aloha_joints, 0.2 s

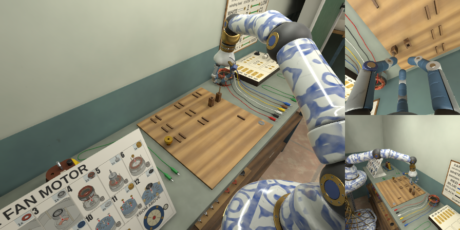R joints 52 65 11 40 -7 71 -65, 508 -486 156, 9 -1 -100, 94 33 8, 28, tips 0 -22 147, 19 11 147, -19 11 147. Torso joints 586. Base. Camera 216 303 632, 44 -62 -65, -81 -58 0
[0.915, 1.142, 0.198, 0.696, -0.128, 1.240, -1.139, 0.20, 0.000, -0.022, 0.147, 0.019, 0.011, 0.147, -0.019, 0.011, 0.147, 0.586, 0.000, 0.000, 0.000]

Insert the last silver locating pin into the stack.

[0.914, 1.138, 0.198, 0.703, -0.129, 1.237, -1.137, 0.20, 0.000, -0.022, 0.147, 0.019, 0.011, 0.147, -0.019, 0.011, 0.147, 0.586, -0.005, -0.025, 0.000]
